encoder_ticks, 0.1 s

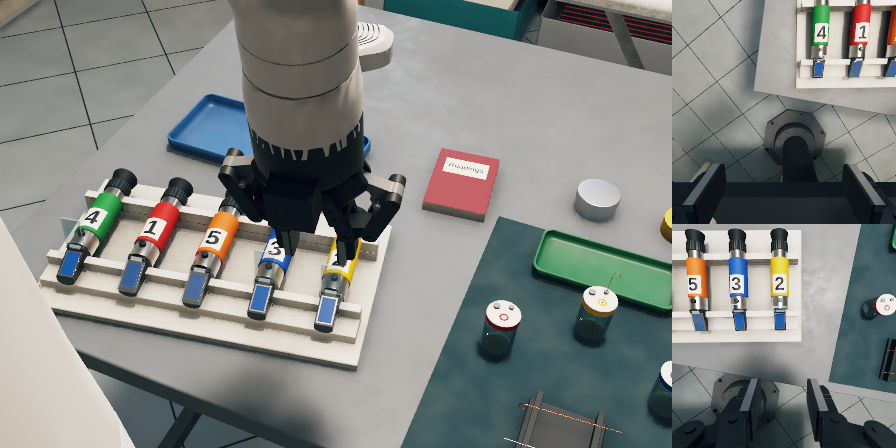R joints 67 20 74 110 -25 55 -163, 467 -265 983, 20 0 -98, 0 -100 0, 37. L joints 20 24 -19 81 8 77 141, 453 77 1029, 0 0 -100, 0 -100 0, 85. Camera 29 -378 1433, 70 16 -70, 23 -97 1
2807,2280,2889,3301,1762,2670,198,37,2278,2323,1832,2964,2136,2920,3648,85

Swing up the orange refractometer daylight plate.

2929,2344,2961,3351,1657,2610,217,37,2278,2322,1832,2966,2137,2919,3648,85
